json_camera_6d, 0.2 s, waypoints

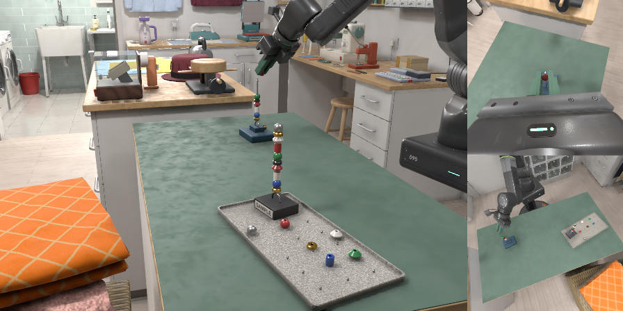R 82 -249 1282, -42 51 75, 79 -21 58, 12. Base. Camera 407, 0 -94 -34
{"arm": {"position": [0.082, -0.249, 1.282], "rotation": [-0.454, -0.834, 0.312, 0.788, -0.213, 0.578], "gripper": 0.012}, "base": [0.000, 0.000, 0.000]}

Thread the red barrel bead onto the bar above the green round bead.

{"arm": {"position": [0.079, -0.251, 1.286], "rotation": [-0.455, -0.834, 0.312, 0.788, -0.213, 0.578], "gripper": 0.000}, "base": [0.000, 0.000, 0.000]}
